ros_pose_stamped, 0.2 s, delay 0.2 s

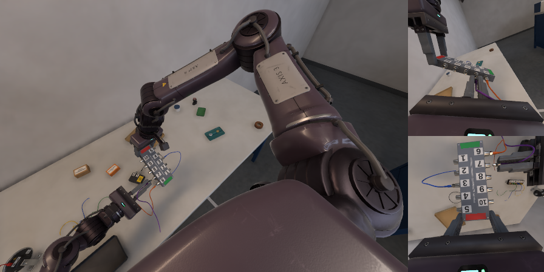R 550 -64 313, 25 29 -93, -30 93 21, 60. L 440 -6 249, 30 -93 -20, -87 -18 -46, 7. Camera 117 -45 846, 50 -38 -78, -60 -80 0
right_pose: {position: {x: 0.5495, y: -0.0640, z: 0.3133}, orientation: {x: -0.135, y: 0.972, z: 0.127, w: 0.145}}
right_gripper: {position: 0.0595}
left_pose: {position: {x: 0.4399, y: -0.0060, z: 0.2485}, orientation: {x: 0.494, y: -0.596, z: 0.587, w: 0.238}}
left_gripper: {position: 0.0068}

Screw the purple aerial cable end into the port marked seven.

right_pose: {position: {x: 0.5492, y: -0.0641, z: 0.3141}, orientation: {x: -0.136, y: 0.972, z: 0.128, w: 0.143}}
right_gripper: {position: 0.0496}
left_pose: {position: {x: 0.4405, y: -0.0089, z: 0.2473}, orientation: {x: 0.493, y: -0.599, z: 0.586, w: 0.235}}
left_gripper: {position: 0.0000}
